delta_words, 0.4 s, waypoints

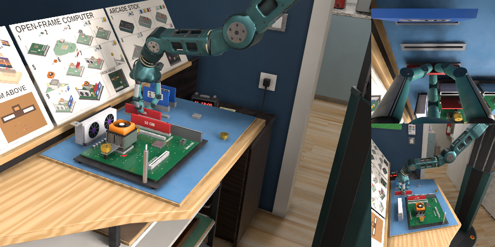R -99 514 1241, -2 100 -5, 56 -3 -83, 10, tips 0 -11 153, 11 6 153, -13 8 153. Base. Camera 563, 3 41 91, 100 -7 0

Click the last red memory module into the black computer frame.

R right 0 close 5t500503499i494496500m499500500
